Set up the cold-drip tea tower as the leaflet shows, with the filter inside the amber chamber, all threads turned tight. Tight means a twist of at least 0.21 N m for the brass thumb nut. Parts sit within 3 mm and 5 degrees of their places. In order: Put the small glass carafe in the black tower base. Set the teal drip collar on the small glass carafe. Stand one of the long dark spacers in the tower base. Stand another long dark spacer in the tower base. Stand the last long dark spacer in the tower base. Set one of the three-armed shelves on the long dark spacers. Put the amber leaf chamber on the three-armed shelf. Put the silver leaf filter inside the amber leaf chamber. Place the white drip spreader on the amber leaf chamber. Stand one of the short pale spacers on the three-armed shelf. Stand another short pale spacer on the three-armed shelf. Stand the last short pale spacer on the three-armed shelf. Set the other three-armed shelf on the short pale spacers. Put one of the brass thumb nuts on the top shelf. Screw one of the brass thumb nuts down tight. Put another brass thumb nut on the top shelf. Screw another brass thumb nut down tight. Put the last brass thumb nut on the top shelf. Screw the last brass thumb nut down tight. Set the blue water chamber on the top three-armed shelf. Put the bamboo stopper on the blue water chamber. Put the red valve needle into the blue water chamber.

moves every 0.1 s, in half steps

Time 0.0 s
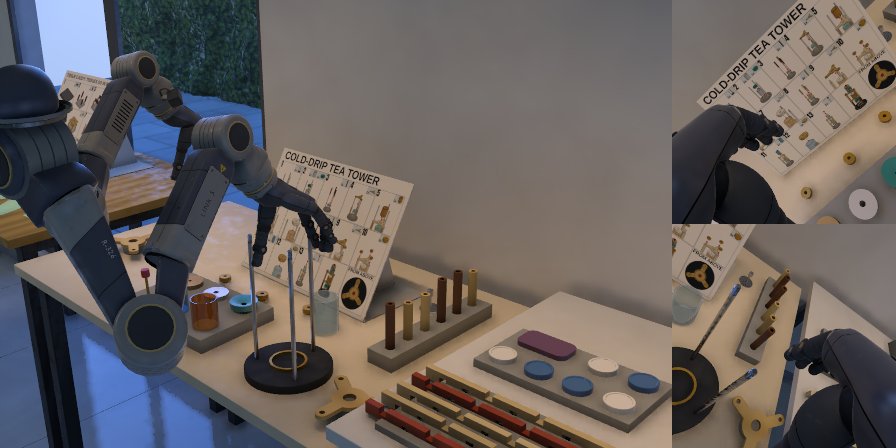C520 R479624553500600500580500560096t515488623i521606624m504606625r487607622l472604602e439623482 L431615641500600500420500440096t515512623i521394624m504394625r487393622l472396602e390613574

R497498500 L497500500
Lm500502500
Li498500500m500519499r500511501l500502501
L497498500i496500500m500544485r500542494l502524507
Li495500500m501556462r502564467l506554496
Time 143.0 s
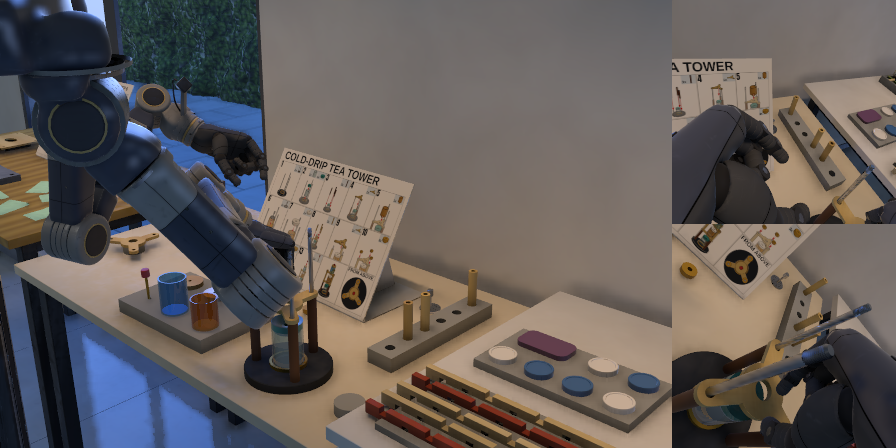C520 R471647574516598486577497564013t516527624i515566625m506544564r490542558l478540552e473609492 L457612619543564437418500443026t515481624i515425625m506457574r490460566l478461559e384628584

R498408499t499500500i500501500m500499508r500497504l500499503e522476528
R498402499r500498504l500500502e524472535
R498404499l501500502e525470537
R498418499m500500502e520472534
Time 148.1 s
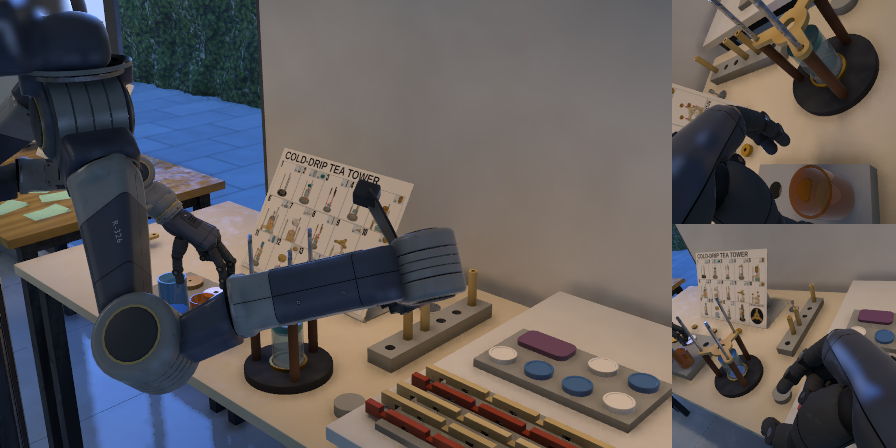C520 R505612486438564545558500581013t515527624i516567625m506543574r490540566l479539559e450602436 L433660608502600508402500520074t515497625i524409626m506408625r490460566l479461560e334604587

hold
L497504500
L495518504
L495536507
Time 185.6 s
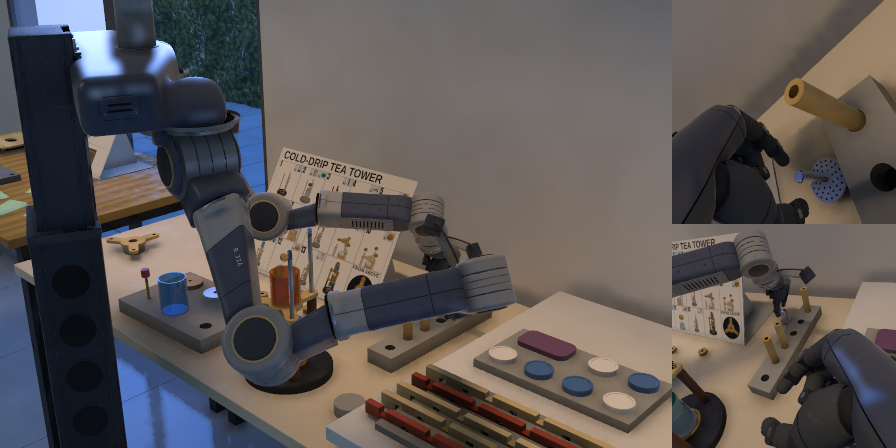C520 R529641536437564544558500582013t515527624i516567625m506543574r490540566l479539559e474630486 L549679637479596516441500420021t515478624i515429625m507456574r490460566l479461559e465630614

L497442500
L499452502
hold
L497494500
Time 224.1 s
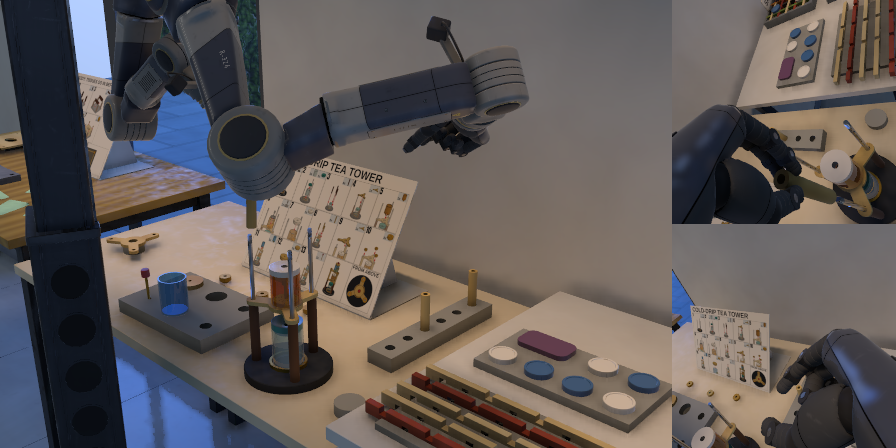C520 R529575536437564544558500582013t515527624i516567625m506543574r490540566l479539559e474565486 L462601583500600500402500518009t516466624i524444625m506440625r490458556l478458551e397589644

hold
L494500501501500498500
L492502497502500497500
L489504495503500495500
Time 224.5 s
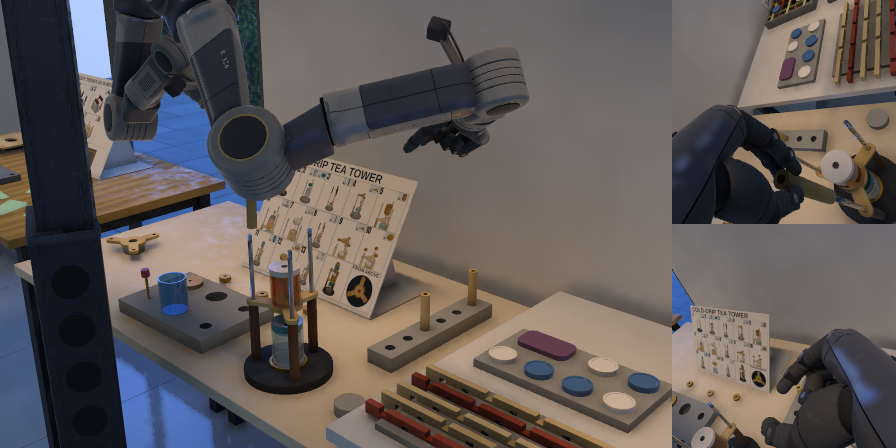C520 R529575536437564544558500582013t515527624i516567625m506543574r490540566l479539559e474565486 L462601583501600501402501518009t516466624i524444625m506440625r490458556l478458551e397589644

L489504495505500493500
L489506495503500495500
L492506497
L494508498501500498500t500487496m500509496r500499500
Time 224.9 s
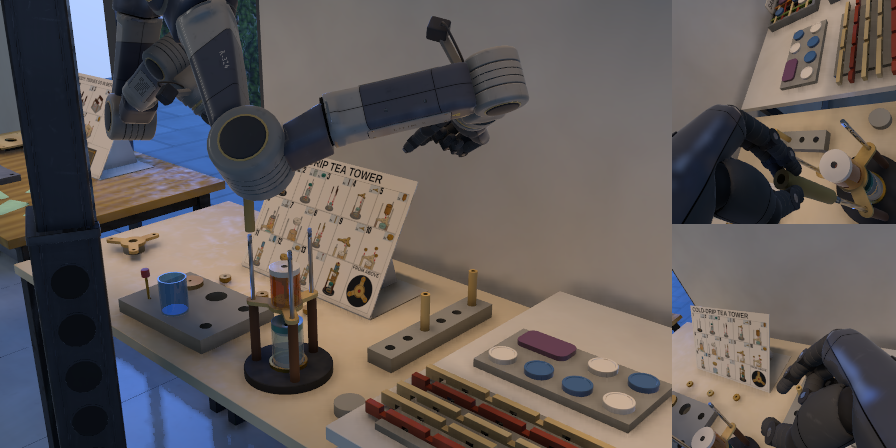C520 R529575536437564544558500582013t515527624i516567625m506543574r490540566l479539559e474565486 L460602581504600503402504518009t516466624i524444625m506440625r490458556l478458551e397588645

L496510499
L496510502
L498508503
L497510500
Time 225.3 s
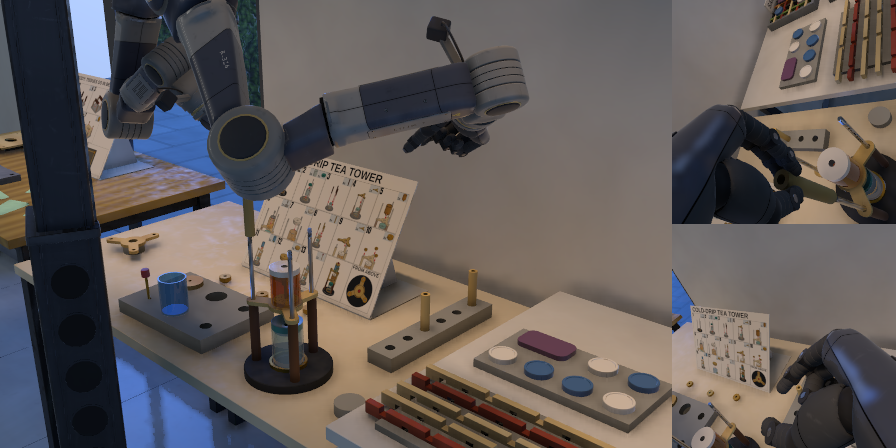C520 R529575536437564544558500582013t515527624i516567625m506543574r490540566l479539559e474565486 L460604581505600504402504518009t515466624i523445625m507440625r490457556l478458551e395588646

L497510500
L497506500
L498502503
hold
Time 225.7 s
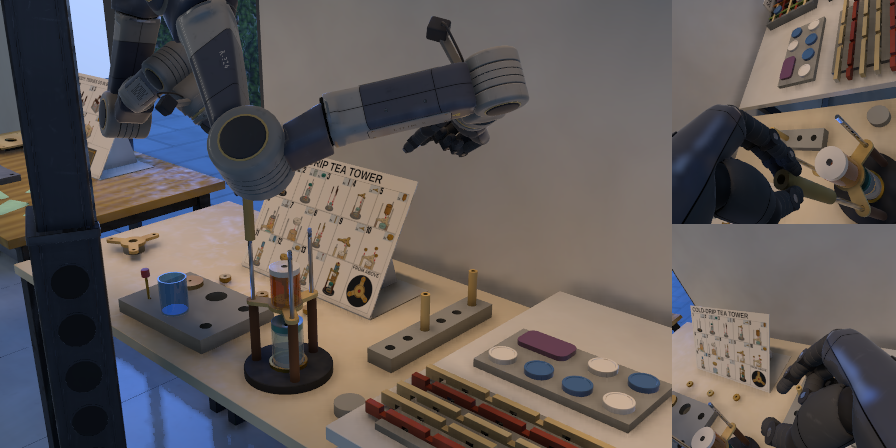C520 R529575536437564544558500582013t515527624i516567625m506543574r490540566l479539559e474565486 L460606581505600504402504518009t515466624i523445625m507440625r490457556l478458551e394588646

hold
L497500500
L497510500
L497528500
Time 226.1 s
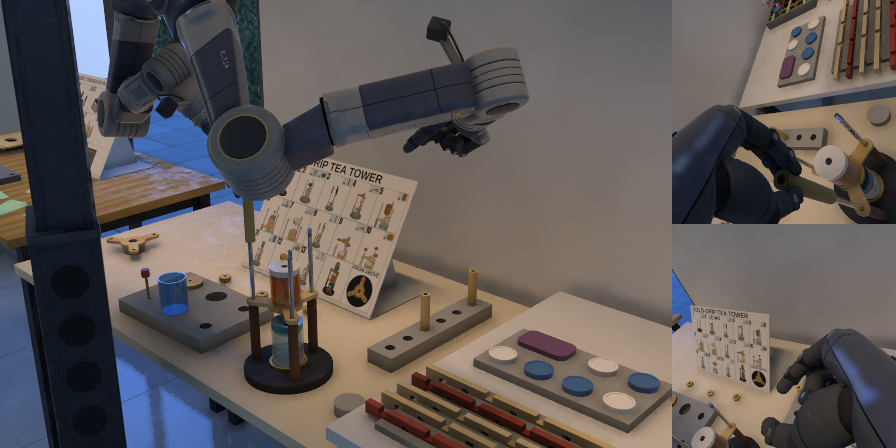C520 R529575536437564544558500582013t515527624i516567625m506543574r490540566l479539559e474565486 L460608581505600503402504518009t515466624i523445625m507440625r490457556l478458551e393587646

L497546500
L496562502t501487496i499504499m499509496
L496568502500500500500
L497566500
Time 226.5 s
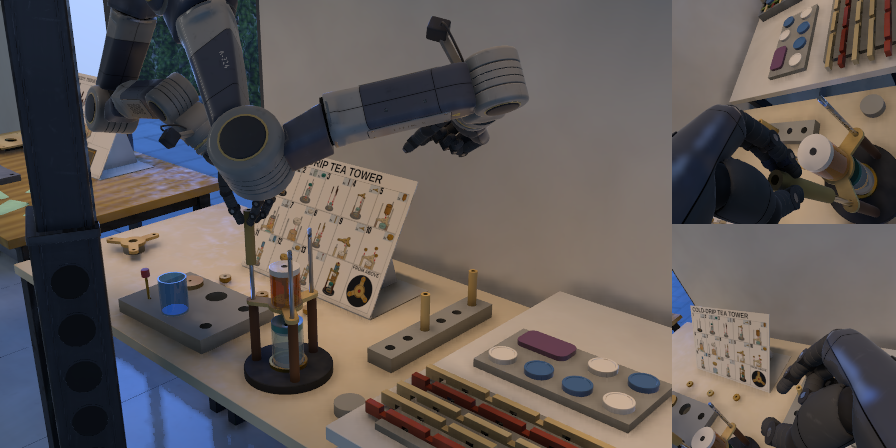C520 R529575536437564544558500582013t515527624i516567625m506543574r490540566l479539559e474565486 L460621581504600504402503518007t516465624i523446625m506440625r490457556l478458551e388585648

L497560500500500500500
L499550502
L498540503
L498530503
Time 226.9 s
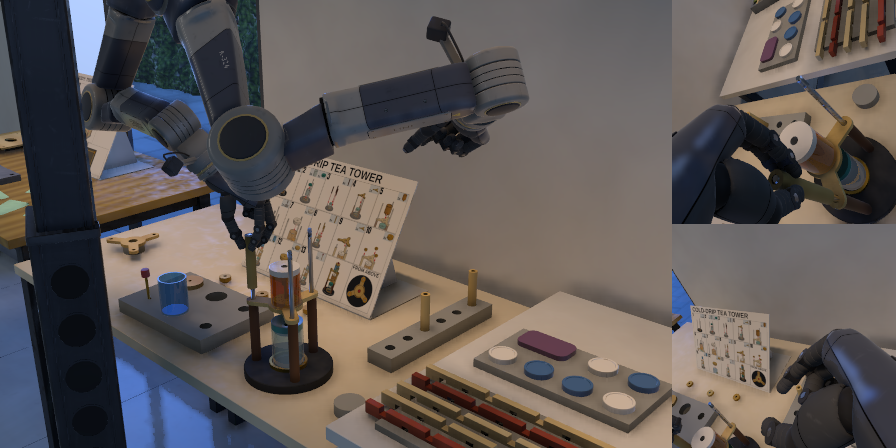C520 R529575536437564544558500582013t515527624i516567625m506543574r490540566l479539559e474565486 L460631581504600504402503518007t516465624i523446625m506440625r490457556l478458551e386584648

L498522503
L499518502
L499512502
Lt499489496i500501499m500508496
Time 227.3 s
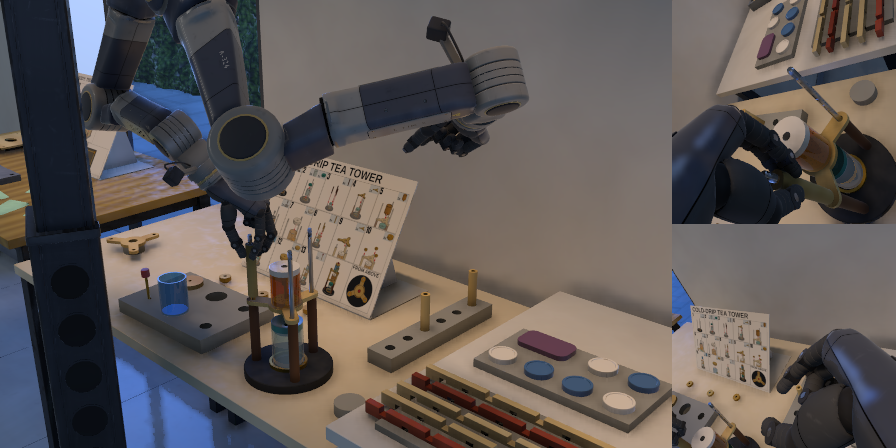C520 R529575536437564544558500582013t515527624i516567625m506543574r490540566l479539559e474565486 L460635581504600504402503518007t516465624i523446625m506441625r490457556l478458551e385584648

Lt498491498i501500500m500507497
Lt498490497i500501500m500508496
Lt498491497i500501500m499507496
L497502500m499507497
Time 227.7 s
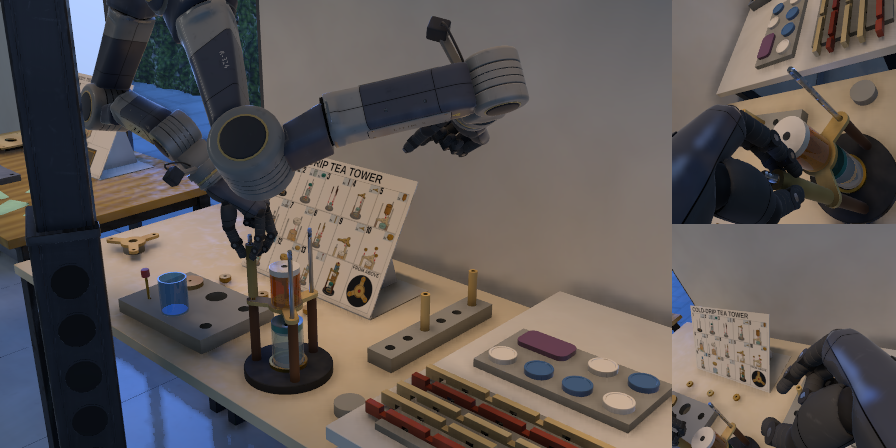C520 R529575536437564544558500582013t515527624i516567625m506543574r490540566l479539559e474565486 L460635581504600504402503518008t516466624i524446625m506440625r490457556l478458551e385584648

L497504500
L499506502i499500500
L499508502
hold
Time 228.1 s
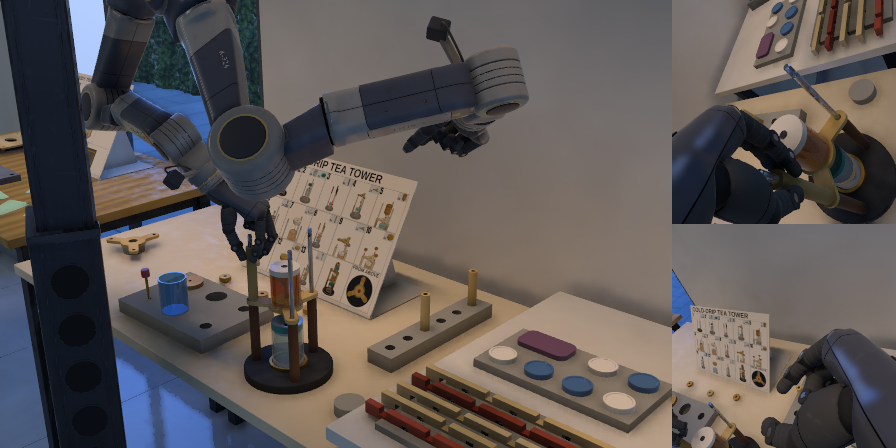C520 R529575536437564544558500582013t515527624i516567625m506543574r490540566l479539559e474565486 L460636581504600504402503518008t516465624i523445625m506440625r490457556l478458551e385584648

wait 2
Lt499496499m500504499
Lt500499500m500501500
Lt500502500i500498500m500499500
Lt500503500i500497500m500497500
Lt500504500i500495500m500496500
Lt499508500i500487500m500492500r500501502l500501501
Lt499509500i500486500m500491500r500500504l501503503
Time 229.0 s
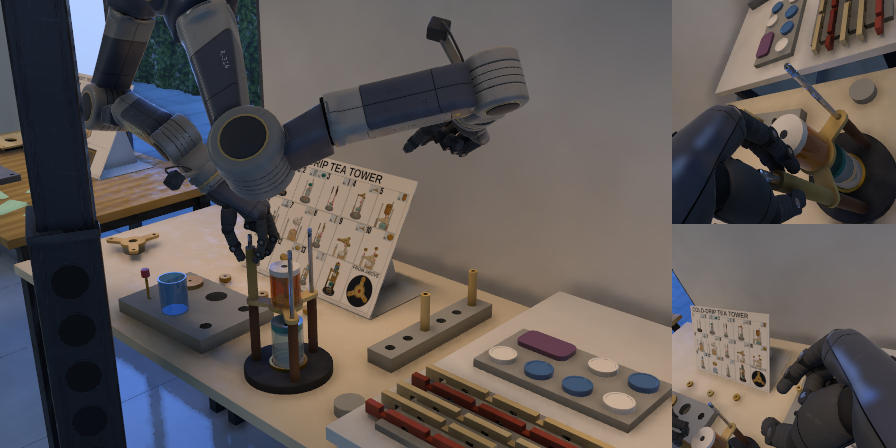C520 R529575536437564544558500582013t515527624i516567625m506543574r490540566l479539559e474565486 L460636581504600504402503518019t516471624i523439625m506435625r490457556l478458551e385584648

Lr500501504l500501504
Li501495500m501497500r500503505l500501503
Lt500501500r500503504l500499504
Lr500501504l501501504
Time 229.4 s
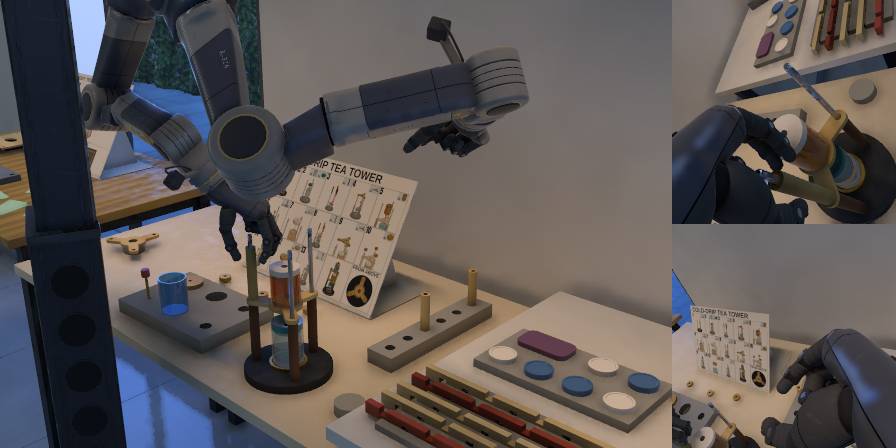C520 R529575536437564544558500582013t515527624i516567625m506543574r490540566l479539559e474565486 L460636581504600504402503518034t515478624i524429625m506429625r490460562l478460555e385584648

Lr500499503l501501504
L496484502r500500502
L498460503r500500502
L507436510
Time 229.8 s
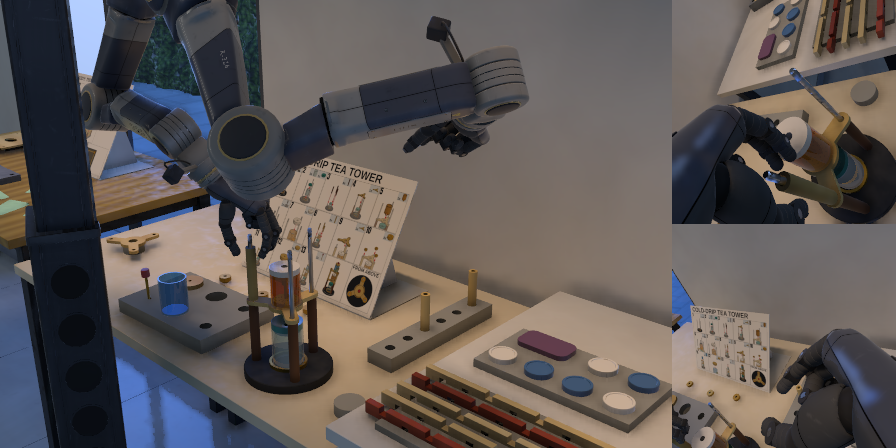C520 R529575536437564544558500582013t515527624i516567625m506543574r490540566l479539559e474565486 L460632581504600504402503518034t515478624i524428625m507429625r490460566l479461559e385584648

L523422523500498500500
L541430542500494500500
L557456561499494502500
L568478573499496502500
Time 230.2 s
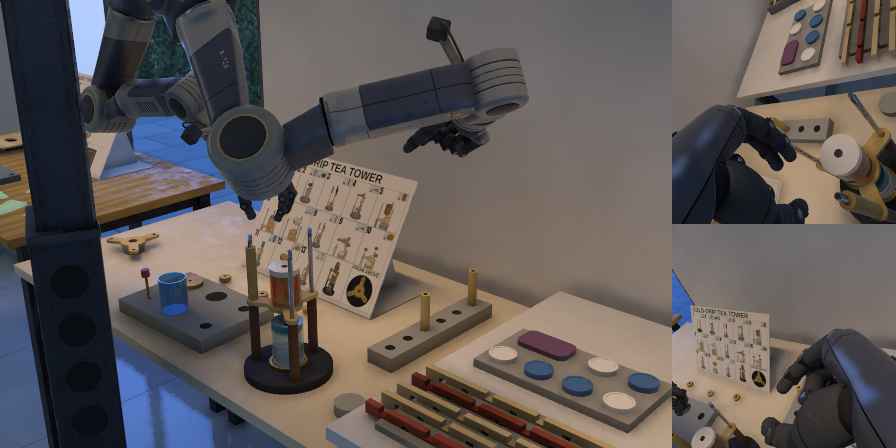C520 R529575536437564544558500582013t515527624i516567625m506543574r490540566l479539559e474565486 L469619590503600504401503515034t515478624i524428625m507429625r490460566l479461559e386585646

L573492577499496502500
L575500573500494500500
L579504569500494500500
L584512555500494500500
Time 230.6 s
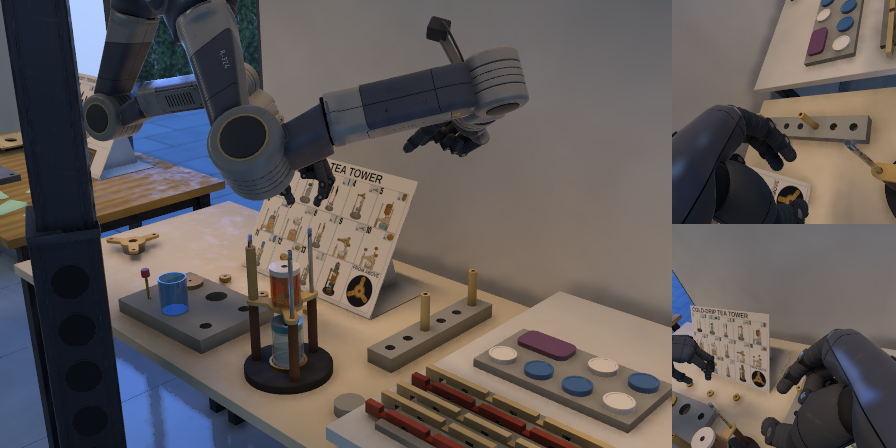C520 R529575536437564544558500582013t515527624i516567625m506543574r490540566l479539559e474565486 L486618605502600503401502511034t515478624i524428625m507429625r490460566l479461559e391587641

L590524535497492500500
L593536515497492500500
L591544496500494500500
L589548482500494500500
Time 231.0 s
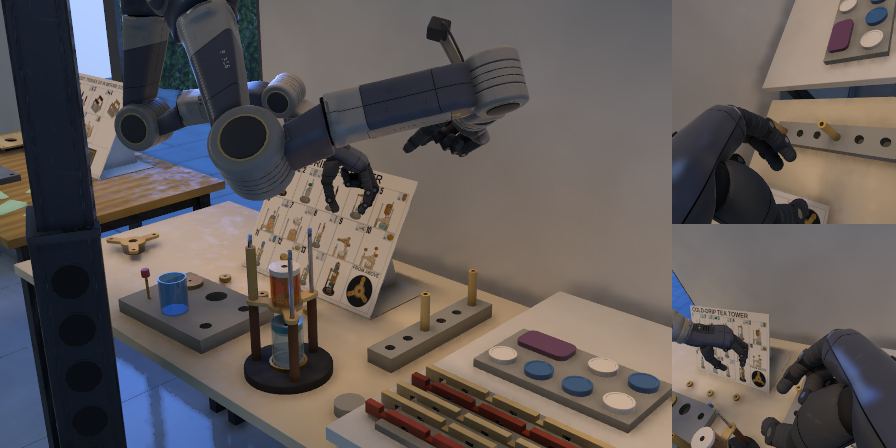C520 R529575536437564544558500582013t515527624i516567625m506543574r490540566l479539559e474565486 L507626609500600502400500506034t515478624i524428625m507429625r490460566l479461559e408590637

L588550477498494499500
L586552476498494499500
L583556476498494499500
L572564478
